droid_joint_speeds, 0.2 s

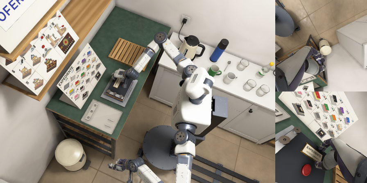R joints 84 52 -110 112 34 -71 87, 553 -267 91, 1 -16 -99, 98 -21 5, 44, tips 15 17 125, 24 76 125, 6 76 125, -10 40 66, -21 39 60. L joints 46 95 -72 131 46 -43 -125, 463 403 160, 95 -3 -31, 31 1 95, 10, tips 15 -34 124, 24 -59 125, 7 -60 125, -10 -40 66, -21 -39 59. Torso joints 778. Camera 398 645 1703, -1 -46 -89, -98 -17 10

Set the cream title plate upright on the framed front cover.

[0.09, 0.05, 0.07, 0.07, 0.12, -0.07, -0.10, 0.54, 0.000, 0.000, 0.000, 0.000, 0.000, 0.000, 0.000, 0.000, 0.000, 0.000, 0.000, 0.000, 0.000, 0.000, 0.000, 0.00, 0.00, 0.00, 0.00, 0.00, 0.00, 0.00, 0.90, 0.000, 0.000, 0.000, 0.000, 0.000, 0.000, 0.000, 0.000, 0.000, 0.000, 0.000, 0.000, 0.000, 0.000, 0.000, 0.000]
